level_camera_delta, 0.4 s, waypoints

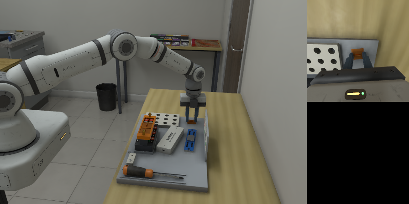R 177 602 1105, 0 100 -1, 100 0 -3, 28. Base. Camera 1440, 0 42 91, 100 0 0

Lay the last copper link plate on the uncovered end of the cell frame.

R500500500500500500480
